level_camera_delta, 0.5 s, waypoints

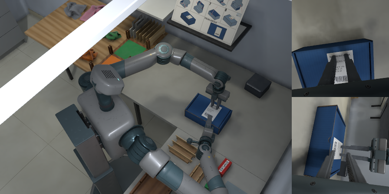R 242 1486 889, 24 29 93, 19 -95 25, 34. L 295 1508 999, 0 100 1, 80 0 -60, 24. Base. Camera 1598, -7 81 58, 100 8 0

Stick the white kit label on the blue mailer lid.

R606483481499482508511 L478506469500500500500 B500500500
